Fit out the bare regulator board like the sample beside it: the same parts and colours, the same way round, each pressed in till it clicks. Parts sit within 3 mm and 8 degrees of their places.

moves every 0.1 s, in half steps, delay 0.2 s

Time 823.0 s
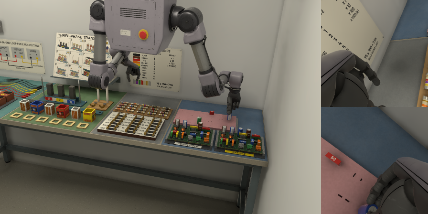C525 R611701669487585450521552583016t512517625i520546619m505551619r488543555l472541551e569636609 L462671722500600499418499443022t515479624i523428625m505456574r489460566l473462559e425641636

R509476535512498497500
R510478526514500496500
R507480521515500495500
R506482513514500496500
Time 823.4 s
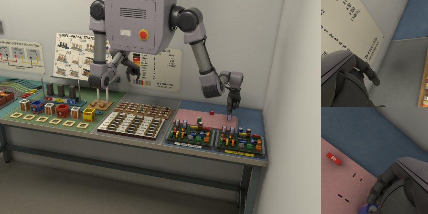C525 R610700669488588453521548585016t512519625i520547620m505552620r488543555l472541551e570636606 L462671722500600499418499443022t515479624i523428625m505456574r489460566l473462559e425641636

R505484506514500496500i499491495m500491495
R504486500512500497500t509552474i499489494m500489494
R504488494512498497500
R503490488512498497500t509548476i499484492m500484492
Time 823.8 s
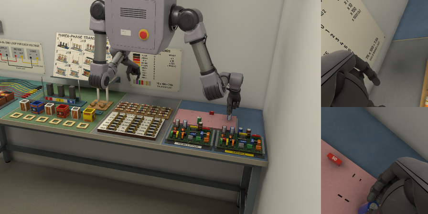C525 R610699668490592463522539589015t512524625i521551622m505556622r488543555l472541551e570635597 L462670723500600500418500443022t515479624i523428625m505456574r489460566l473462559e425641636

R503492483510500498500
R504494485t508545477i498481490m500481489
R504496489499500498500t506536485i499484493m500484492
Rt502512497i500494498m500493498
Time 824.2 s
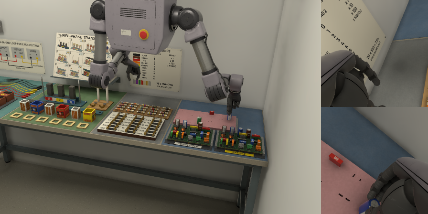C525 R610699667492595471522530593015t512529624i521556623m505561624r488543555l472541551e571632588 L462670724500600500418500443022t515479624i523428625m505456574r489460566l473462559e425641636

Rt501499500i500499500m500499500
Rt501498500i500500499m500499500
Rt500498500i500499499m500499499
R505500491t500498500i500499499m500499499
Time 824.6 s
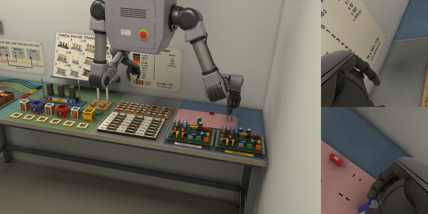C525 R610698666493596471523530593018t512528624i521558624m505563624r488543555l472541551e571632587 L463670724500600500418500443022t515479624i523428625m505456574r489460566l473462559e425641636

Rt500497500i500500499m500500499
Rt501494500i500505500m500505500r500499503l500499502
Rt502494500i501510500m500509500r500497506l501498505
Rt502497500i501511501m500510501r500497506l501497505
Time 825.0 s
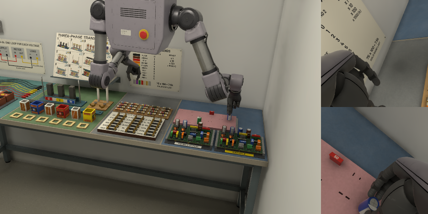C525 R610698666493595471523530593023t512525624i522562624m505566624r488543556l472541551e571632587 L463670724500600500418500443022t515479624i523428625m505456574r489460566l473462559e425641636

Rt501500500i501510501m500505501r500498506l500498506
R499504498i500502501m500500501r500500505
R499508498t501501500i500498500m500497500l500500503
R499508498t501501500m500497500
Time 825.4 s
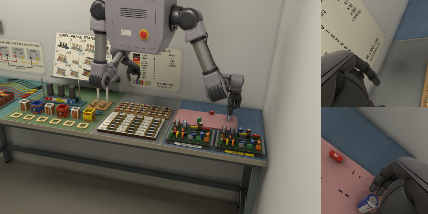C525 R611698665493595470523531592038t514521624i523574625m505575625r489540563l473537557e572632586 L463670724500600500418500443022t515479624i523428625m505456574r489460566l473462559e425641636

R499508498
hold
Rm500499500
Rt500501500m500499500
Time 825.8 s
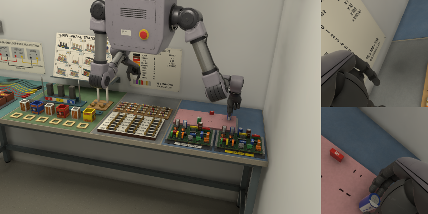C525 R610700664493595470523531592034t515522624i523571625m505572625r489540566l473538559e571632587 L463670724500600500418500443022t515479624i523428625m505456574r489460566l473462559e425641636

Rt500504500i500496500m500495500
hold
Rt500504500i500496500m500495500
Rt500504500i500496500m500495500
Ri500496500m500495500
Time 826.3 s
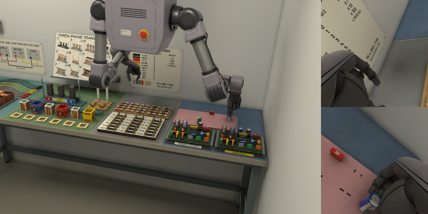C525 R610700664493595470523531592027t515526624i522568625m505567625r489540566l473538559e571632587 L463670724500600500418500443022t515479624i523428625m505456574r489460566l473462559e425641636

Rt500504500i500501500m500501500
Rt500504500
hold
Rt500504500
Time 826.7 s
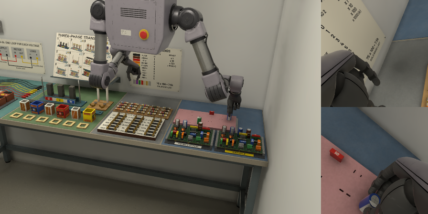C525 R610700665493595470523531592022t515530624i522567625m505566626r489540566l473538559e571632587 L463670724500600500418500443022t515479624i523428625m505456574r489460566l473462559e425641636

Rt501515495i499492498m500490497r500500499l500500499
Rt503531486i499483495m500482492r500500497l500500497
Rt506542475i498476491m500476488
Rt506541476r500500497
Rt505541476i498477491m500476488r500500497l500500498
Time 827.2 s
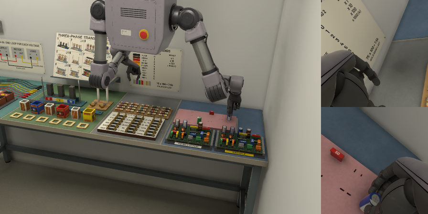C525 R610700664493595470523531592017t515534624i522566625m505565625r489540564l473538558e571632586 L463670724500600500418500443022t515479624i523428625m505456574r489460566l473462559e425641636

Rl500500498
Rr500500497l500500498
Rl500501498
R502498510495500502500r500501497l500501498
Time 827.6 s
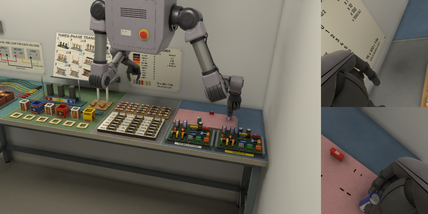C525 R610700664493595470523530592016t516535624i522566625m505565625r489540561l473538555e571632586 L463670724500600500418500443022t515479624i523428625m505456574r489460566l473462559e425641636

R505496520486500504500
R507496530485498505500m500477488r500501498l500501498
R507492534486498504500
R508490538488500503500t505545475i499482493m500481490r500501499
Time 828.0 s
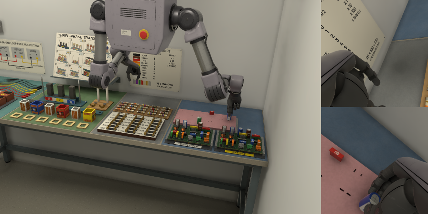C525 R611700665492594466523535591016t516533624i522564625m505564625r488541557l473538553e571633591 L463670723500600500418500443022t515479624i523428625m505456574r489460566l473462559e425641636

R510486542490500502500t506546474i498481492m500481489l500501499
R512484545493500503500
R511482550495498502500
R512478552496498502500
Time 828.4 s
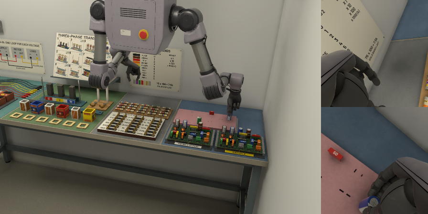C525 R611701666489589455522546586017t516527625i522559623m505559624r488542556l472539551e570635601 L462671723500600500418499443022t515479624i523428625m505456574r489460566l473462559e425641636

R513476553497500499500
Rt506552472i499488494m500486492
hold
R513474549504498500500
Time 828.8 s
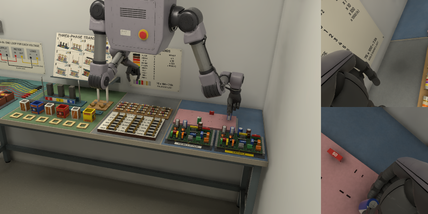C525 R611701667487585449521553583017t516524625i521555622m505557622r488542556l472540551e570636607 L462671722500600499418499443022t515479624i523428625m505456574r489460566l473462559e425641636

hold
hold
R514474551504500498500
hold
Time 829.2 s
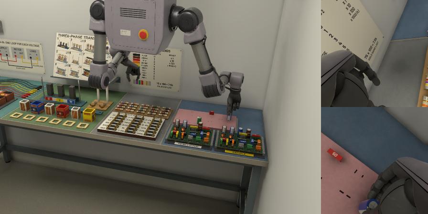C525 R611701668487585449520553583017t516523625i521554622m505556622r488542556l472540551e570636607 L462671722500600499418499443022t515479624i523428625m505456574r489460566l473462559e425641636

hold
R513476549
hold
R514476551
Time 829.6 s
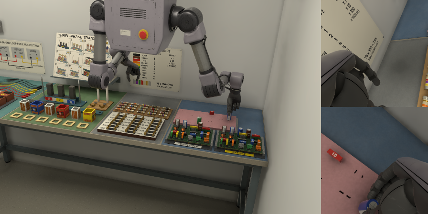C525 R611701668487585449520553582017t516523626i521554622m505556622r488542556l472540551e570636608 L462671722500600499418499443022t515479624i523428625m505456574r489460566l473462559e425641636

hold
hold
hold
hold
